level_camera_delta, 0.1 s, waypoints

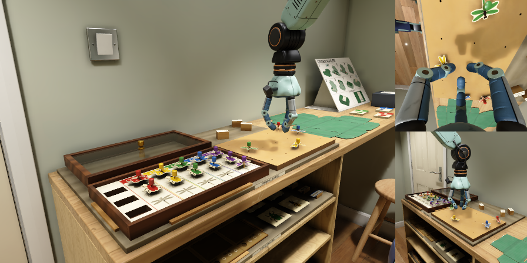R 243 203 778, 0 100 1, -29 -1 96, 26, tips 0 -21 146, 18 10 147, -18 10 147. Base. Camera 291, -1 27 96, 100 3 0

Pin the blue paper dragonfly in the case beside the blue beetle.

R573502592498541500499t500501500i500501500m500500500 B500500500
